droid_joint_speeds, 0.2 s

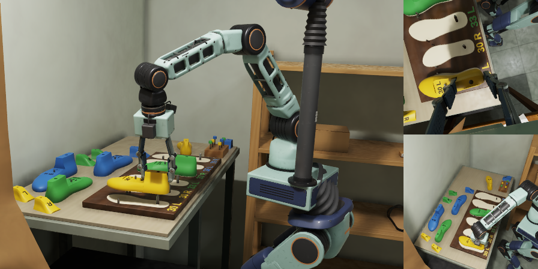R joints -71 33 4 79 -10 78 147, 214 484 128, 8 -20 -98, -94 -34 -1, 67. Torso joints 244. Base. Camera -554 1397 507, 55 -81 -22, -82 -57 3

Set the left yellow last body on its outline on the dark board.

[0.00, 0.03, -0.01, 0.10, -0.01, -0.14, 0.02, 0.58, 0.000, 0.000, 0.000, 0.00]
